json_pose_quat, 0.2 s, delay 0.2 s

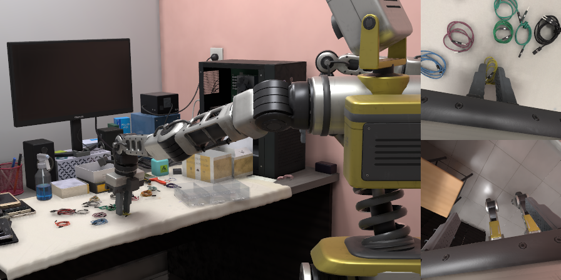R 397 68 240, 0 0 -100, 0 -100 0, 110. L 456 656 14, 11 14 -98, 79 -61 0, 17. Camera -1157 265 544, 98 8 -19, 7 -100 -2
{"right": {"position": [0.397, 0.068, 0.240], "rotation": [0.000, -1.000, 0.001, 0.000], "gripper": 0.110}, "left": {"position": [0.456, 0.656, 0.014], "rotation": [0.039, -0.894, -0.438, -0.080], "gripper": 0.017}}

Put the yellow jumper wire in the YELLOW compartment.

{"left": {"position": [0.459, 0.654, 0.033], "rotation": [0.040, -0.895, -0.438, -0.079], "gripper": 0.016}}
